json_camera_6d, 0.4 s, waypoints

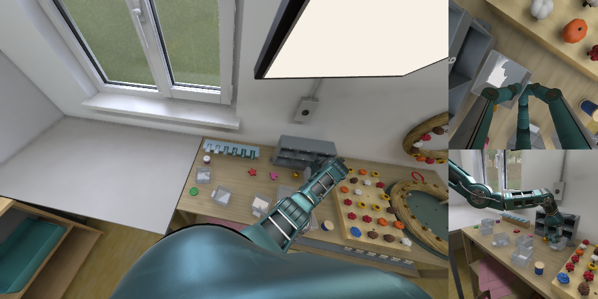R 456 158 776, 21 62 75, -19 78 -59, 0, tips 0 -11 153, 6 3 151, -5 3 151. Base. Camera 765, 0 -62 -78
{"arm": {"position": [0.456, 0.158, 0.776], "rotation": [0.960, 0.020, -0.281, -0.190, 0.782, -0.593], "gripper": 0.000, "thumb": [0.000, -0.011, 0.153], "index": [0.006, 0.003, 0.151], "middle": [-0.005, 0.003, 0.151]}, "base": [0.000, 0.000, 0.000]}

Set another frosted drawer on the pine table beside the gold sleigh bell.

{"arm": {"position": [0.457, 0.155, 0.790], "rotation": [0.952, 0.004, -0.308, -0.179, 0.821, -0.543], "gripper": 0.014, "thumb": [-0.001, 0.012, 0.139], "index": [-0.014, -0.009, 0.135], "middle": [0.016, -0.009, 0.135]}, "base": [0.000, 0.000, 0.000]}
